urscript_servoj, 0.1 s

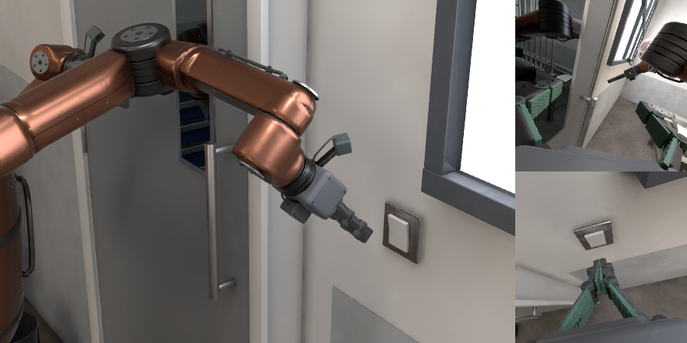R joints 109 5 110 104 -58 -87 90, 598 -503 1225, 71 1 -70, 1 -100 0, 0. L joints 35 39 -13 121 -96 48 -14, 493 -11 1350, 39 -92 -7, -92 -39 1, 138. Torso joints 526. Camera -239 -1429 1858, 52 76 -39, 82 -57 0
servoj([1.9008, 0.0891, 1.9175, 1.8200, -1.0050, -1.5136, 1.5792]) # right
rq_move(255) # right
servoj([0.6132, 0.6769, -0.2225, 2.1156, -1.6790, 0.8318, -0.2422]) # left
rq_move(0) # left
set_torso([0.526])

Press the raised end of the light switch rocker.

servoj([1.8873, 0.0838, 1.9264, 1.7737, -0.9915, -1.4812, 1.6138]) # right
servoj([0.6135, 0.6765, -0.2229, 2.1144, -1.6788, 0.8318, -0.2430]) # left
